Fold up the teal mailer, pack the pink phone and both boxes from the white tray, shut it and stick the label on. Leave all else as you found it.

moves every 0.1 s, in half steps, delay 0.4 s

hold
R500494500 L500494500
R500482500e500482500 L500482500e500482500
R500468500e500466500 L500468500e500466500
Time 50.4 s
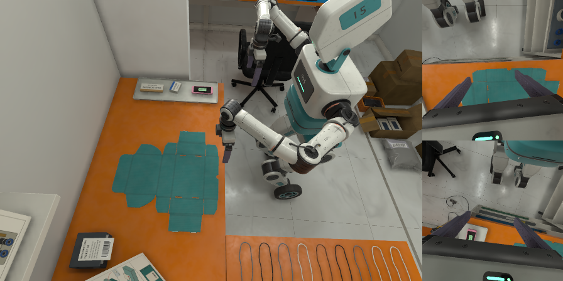C558 R561709480500600500508500400128e575655552 L523730381500600500508500400128e584673339

R500468500e500464500 L500468500e500464500
R500478500e500476500 L500480500e500478500
L500492500
hold
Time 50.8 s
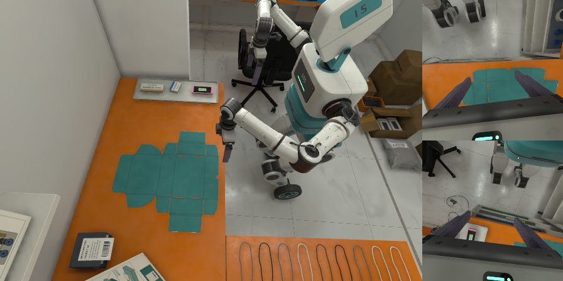C558 R561706480500600500508500400128e575653552 L523727381500600500508500400128e584671339

hold
hold
hold
B500500504
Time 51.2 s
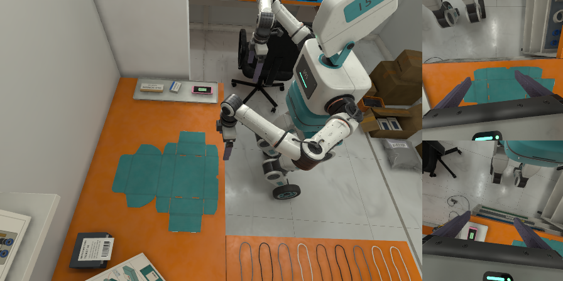C558 R561703480500600500508500400128e575648552 L523724381500600500508500400128e584666339

B500500512
B500500523
L501500498 B500500533
R500500497 B500500542
L501500498 B500500551
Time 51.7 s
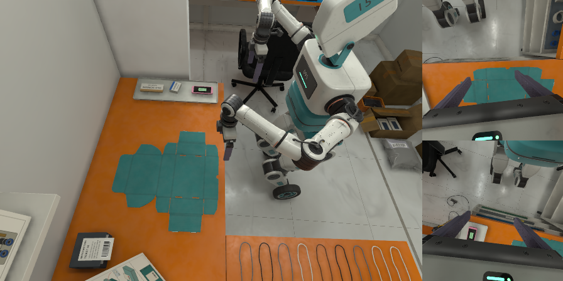C558 R560703479500600500509500400128e575648552 L524724380500600500509500400128e585666339

B500500558
L501500498 B500500565
B500500570
B500500574
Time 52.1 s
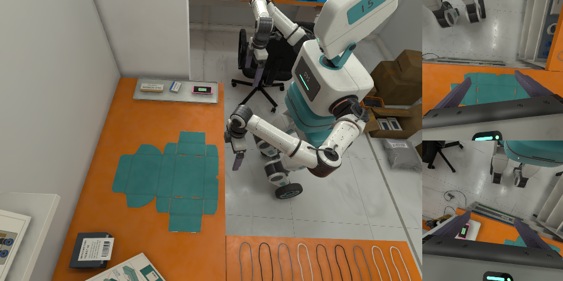C558 R558703469500600500520500402128e565648544 L532724366500600500520500402128e596666333

B500500577
B500500578
B500500578
B500500577
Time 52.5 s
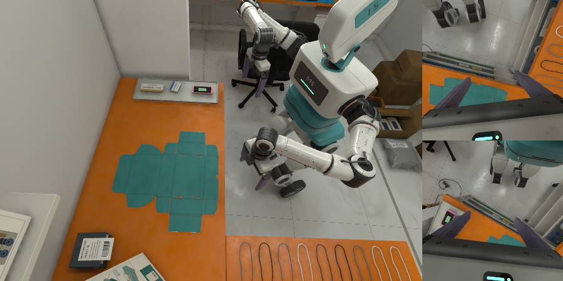C558 R556703450500600500539500408128e549648526 L552724344500600500540500408128e620666324

B500500574
B500500569
B500500564
B500500558
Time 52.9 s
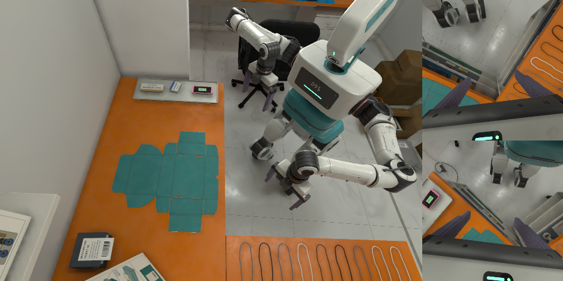C558 R559703427500600500560500420128e534648500 L580724324500600500560500420128e651666321

B500500550
B500500541
B500500532
L497500500 B500500523
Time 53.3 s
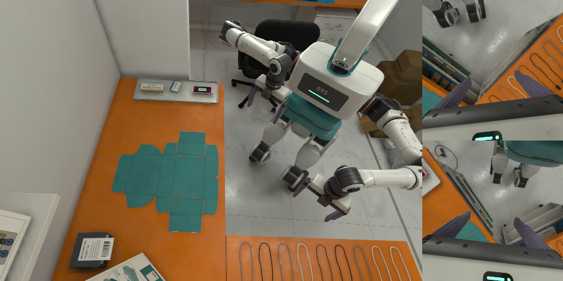C558 R566703409500600500575500434128e526648474 L608724312500600500576500435128e679666325

R499500502 B500500513
L497500500 B502500504
B511500499
B523500499
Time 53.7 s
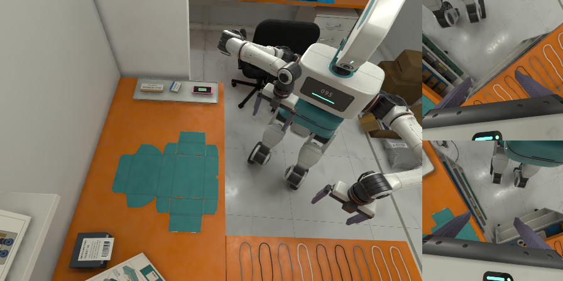C558 R571703399500600500583500444128e524648457 L625724309500600500583500444128e695666330

B535500500
B546500500
B554500499
R498502499 B559500499
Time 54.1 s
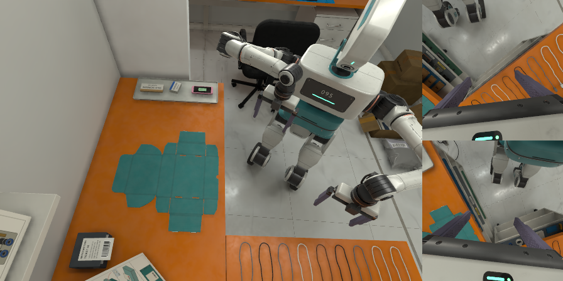C558 R570702397500600500583500445128e522648453 L625723306500600500584500445128e697666329

B562500500
B562500500
B559500499
B554500499
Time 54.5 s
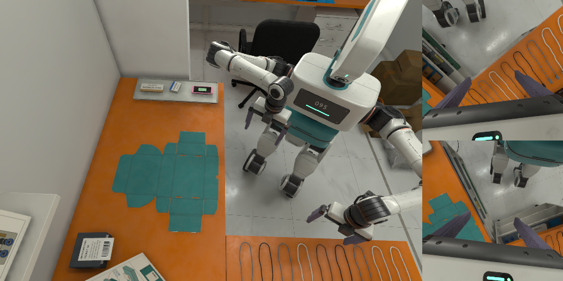C558 R558702379500600500583500445128e512648438 L613723288500600500584500445128e686666313

B546500500
B536500500
B524500500
B512500500
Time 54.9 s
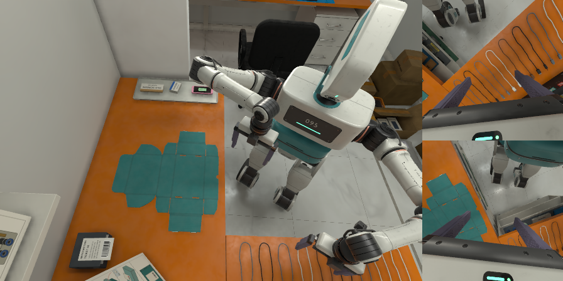C558 R543703356500600500583500445128e497648415 L598724266500600500583500445128e671666290

B503500497
B499500490
B499500481
B500500471
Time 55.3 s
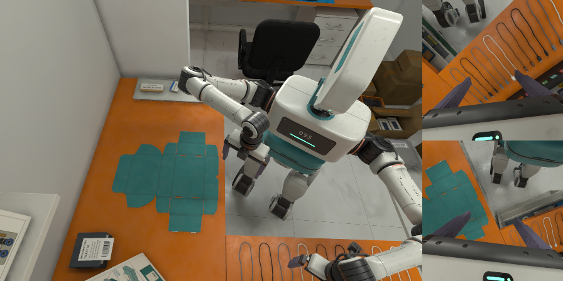C558 R535703344500600500583500445128e488648401 L590724253500600500583500445128e661666276

L497500500 B501500462
R499500502 B501500453
B500500446
B500500439
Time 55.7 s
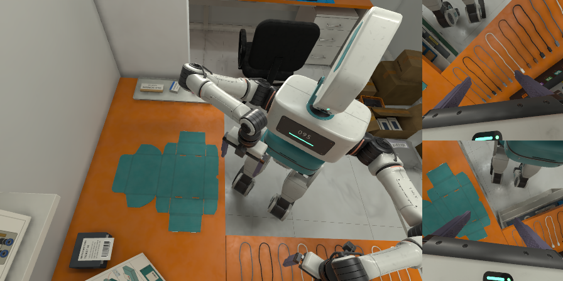C558 R534703348500600500581500441128e488648404 L584724255500600500581500441128e657666275

L499500502 B500500434
B500500429
B500500425
B500500422
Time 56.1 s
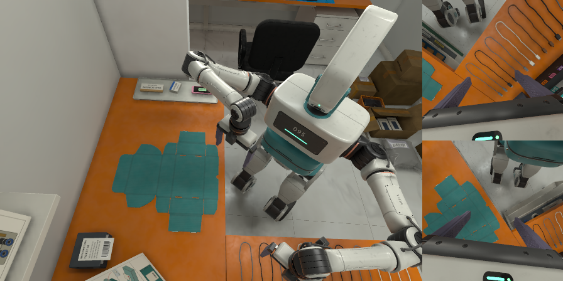C558 R527703360500600500571500430128e490648422 L563724261500600500571500430128e640666270

B500500421
B500500421
B500500422
B500500424
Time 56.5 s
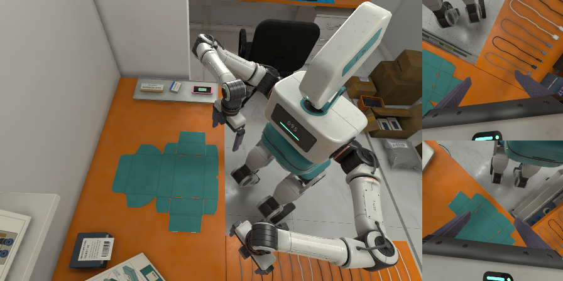C558 R521703380500600500554500416128e498648448 L534724276500600500554500416128e612666267

B500500427
B500500432
B500500437
B500500444
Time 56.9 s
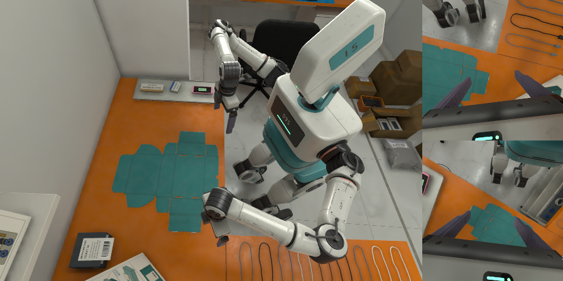C558 R520703403500600500532500405128e515648474 L507724298500600500532500405128e580666271

B500500451
B500500459
L501500498 B500500468
B500500477
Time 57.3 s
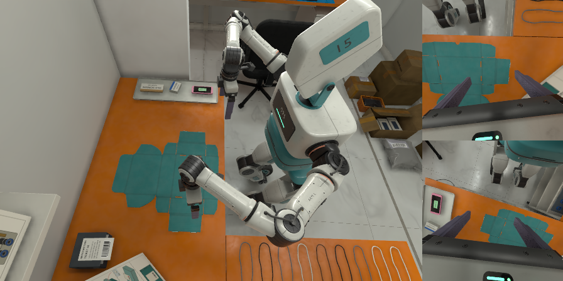C558 R524703422500600500512500401128e533648493 L489724322500600500512500401128e555666281

L500500497 B500500487
R500500497 L500500497
hold
hold
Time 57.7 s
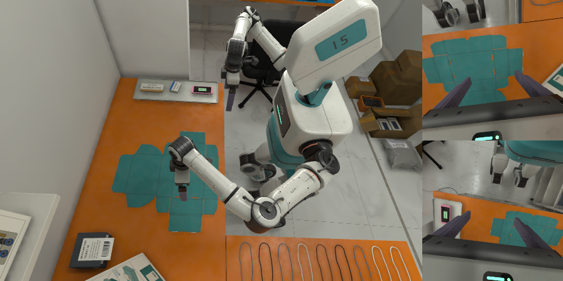C558 R527703432500600500500500400128e547648503 L482724337500600500500500400128e540666289

hold
hold
hold
L498500499500496500500
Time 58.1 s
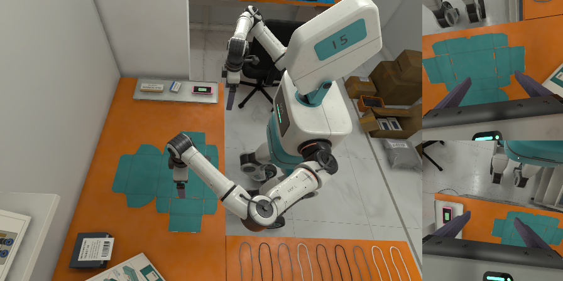C558 R528703433500600500499500400128e549648504 L481724338500600500499500400128e538666291

L497502497500488500500
L495504496502482501500
L494506495500476503500
L489506494500468503500
L488506493503462503500
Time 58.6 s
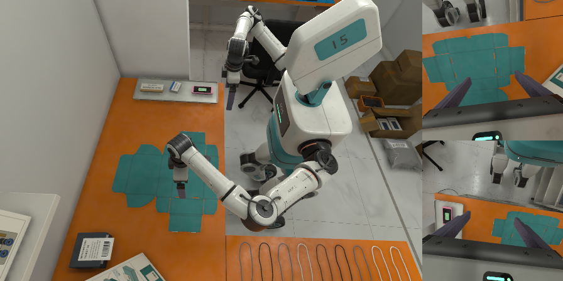C558 R528703433500600500499500400128e549648504 L481724338500600500501500400128e538666291

L488508490505456504500
L486510489503450505500
L484510487502446504500e502514494
L484510487505442504500
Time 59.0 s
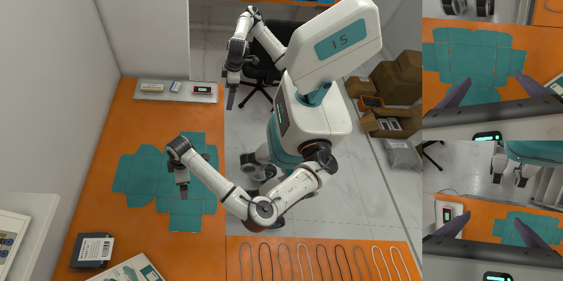C558 R528703433500600500499500400128e549648504 L479725337498600501522501403128e538667290

L484512485505436504500
L483512483506432505500
L481514482507430503500
L481514479507428503500
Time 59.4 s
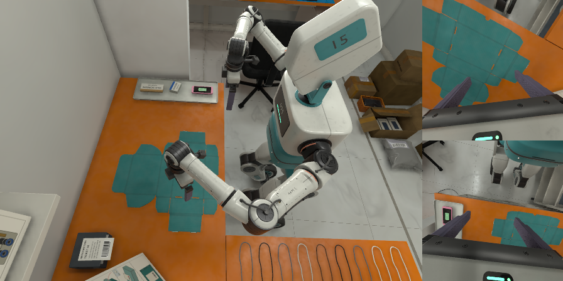C558 R528703433500600500499500400128e549648504 L476727335495600502558505419128e539668289

L481514479509426505500
L481512479509424505500e505518491
L479512478509424505500
L480514476512424504500
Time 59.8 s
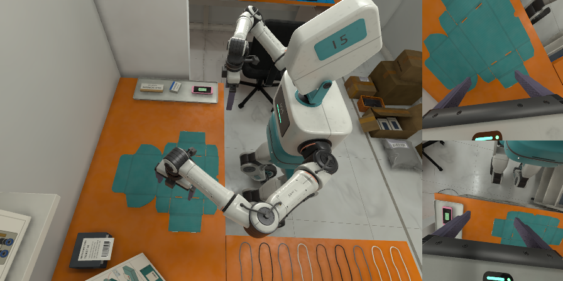C558 R528703433500600500499500400128e549648504 L472730331491600503591510459128e540670287

L483514476512426504500
L483514476512428504500
L485512477512430504500
L486512476512432504500
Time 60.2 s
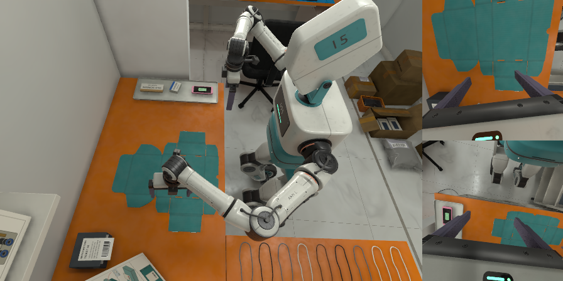C558 R528703433500600500499500400128e549648504 L468733326485599503598514516128e541674285

L486512479512436504500
L488510480510440503500
L488508480510446503500
L489508481510450503500
